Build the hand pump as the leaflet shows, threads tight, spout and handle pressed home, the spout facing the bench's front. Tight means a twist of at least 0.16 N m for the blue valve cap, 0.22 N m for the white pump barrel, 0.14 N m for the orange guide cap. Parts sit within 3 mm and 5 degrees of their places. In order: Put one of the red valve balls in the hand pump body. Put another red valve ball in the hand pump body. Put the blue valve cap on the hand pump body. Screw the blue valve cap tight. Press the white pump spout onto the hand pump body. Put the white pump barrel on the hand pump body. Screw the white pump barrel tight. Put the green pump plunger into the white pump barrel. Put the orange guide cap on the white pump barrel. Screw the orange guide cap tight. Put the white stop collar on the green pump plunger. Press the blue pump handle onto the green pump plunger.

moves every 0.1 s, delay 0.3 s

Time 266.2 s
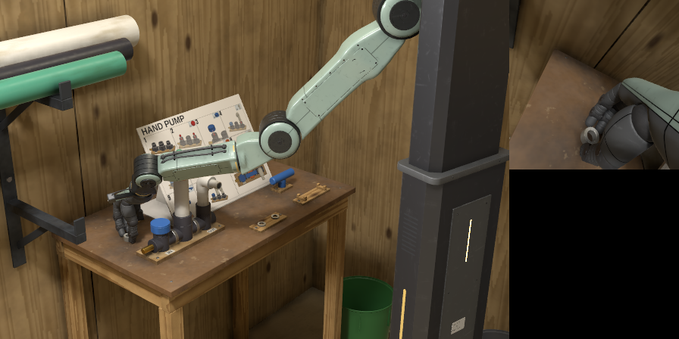C524 R413752719500600500451500587026t520534649i531579650m508579649r486549580e514670693

R500499500t501510498i499498499m500497499r500500497
R501495500t502514496i499496498m500495498r500500496
R501486500501499500500
R502477500501498500500i499493498m500493497r500500497
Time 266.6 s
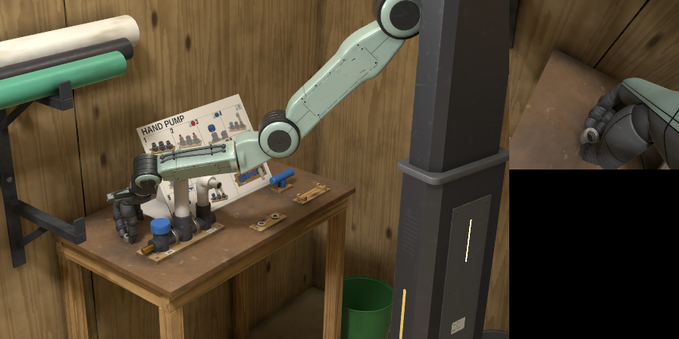C524 R412752719500600500452500588024t519534649i531576650m508577650r486549580e513670693

R504468499501496500500t501511497i499492498r500500497
R506463499502495500500r500500497
R509459499503494500500r500501497
R511456498502492499500t501512497m499494498r500501497
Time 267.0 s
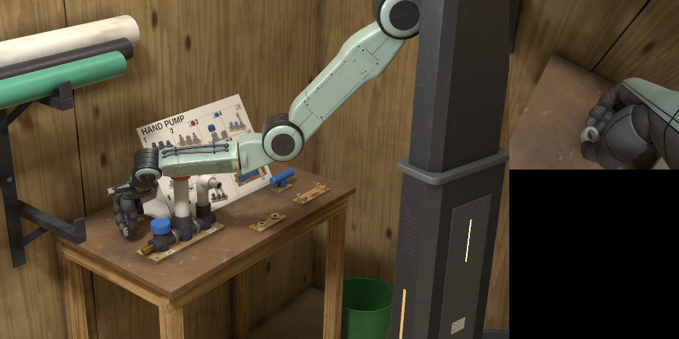C524 R413746719500600501451499587021t520537648i531577650m508577650r487549576e517672693

R513454498502491499500
R514452498501490499500r500501497
R515451498500489498500
R517451499500488498500
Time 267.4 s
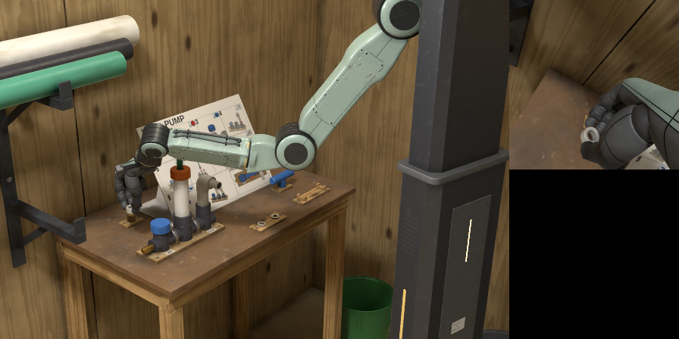C524 R417727719499600504442496582021t520536648i531576650m508577649r486549572e524678692

R518451499500488499500r500501498
R520451498499487498500
R524454498498486498500
R529458499497485498500
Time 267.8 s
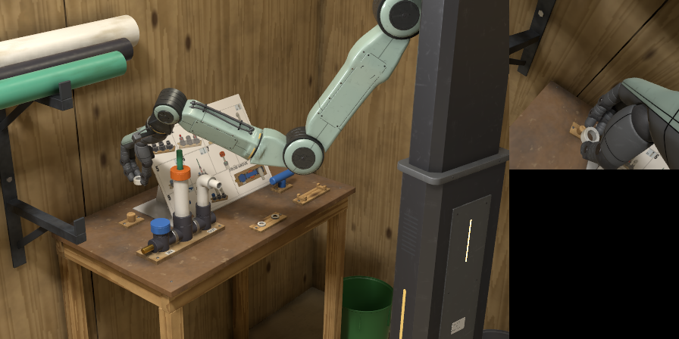C524 R424706718499600505429496571021t520536648i531576650m508576649r486550569e529681693

R533467500497485498500
R536481501498485499500
R533494501498487499500
R523502501498491499500
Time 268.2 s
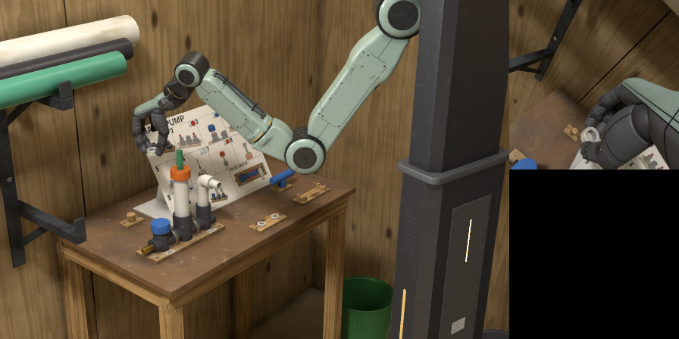C524 R435685717500600503416498554021t520536648i531576650m508576649r486551567e530682696

R512505501499495499500
hold
hold
hold
